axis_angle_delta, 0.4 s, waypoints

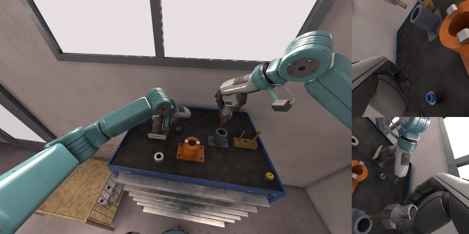R 481 -170 227, 28 -18 -94, 53 85 0, 24, tips 16 26 125, 21 65 126, 4 65 125. L 550 3 73, 33 16 -93, -43 90 0, 34, tips 15 -13 124, 15 -81 125, 6 -43 74. Base. Camera 131 3 479, 75 3 -66, 4 -100 0

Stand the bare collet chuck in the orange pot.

right position: -2.0 4.1 1.4; rotation: 0.00 0.00 1.00 28.7; gripper: 0.9; thumb: 0.2 2.8 -0.9; index: -0.1 -1.9 -0.7; middle: 0.1 -0.8 -0.3
left position: 0.0 0.0 0.0; gripper: 3.4; thumb: 0.0 0.0 0.0; index: 0.0 0.0 0.0; middle: 0.0 0.0 0.1
base: 0.0 0.0 0.0
